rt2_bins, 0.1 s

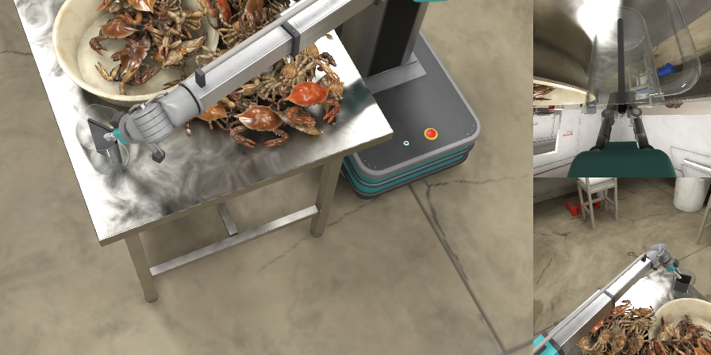R 229 -1011 139, -51 -43 -75, 63 -78 1, 9. Camera 1167 -1075 1662, -41 21 -89, 40 92 3

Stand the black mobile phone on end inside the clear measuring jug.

0 128 128 129 127 130 127 78
